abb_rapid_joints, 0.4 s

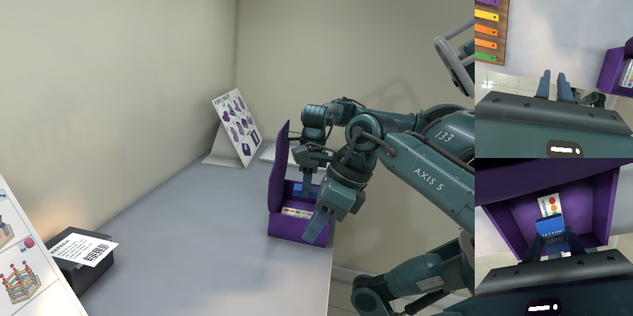R joints 94 3 -84 84 -86 97 -100, 419 69 100, -1 0 -100, 3 -100 0, 43. L joints 125 89 -103 124 92 -93 35, 377 381 162, 32 0 -95, 0 -100 0, 15. Torso joints 254. Base. Camera 359 895 480, 29 -89 -35, -94 -33 5
T_ROB_R: MoveAbsJ [94.0,2.7,-84.0,84.5,-86.2,96.6,-99.7], vmax, fine, tool0;
T_ROB_R: g_MoveTo 43.4;
T_ROB_L: MoveAbsJ [125.5,88.9,-102.8,124.2,92.5,-92.9,35.2], vmax, fine, tool0;
T_ROB_L: g_MoveTo 15.2;
Set_torso [253.9];
Set_base [0.0,0.0,0.0];

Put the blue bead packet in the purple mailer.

T_ROB_R: MoveAbsJ [89.0,2.6,-88.2,83.5,-90.9,91.7,-100.5], vmax, fine, tool0;
T_ROB_R: g_MoveTo 35.5;
Set_base [0.0,0.2,0.0];
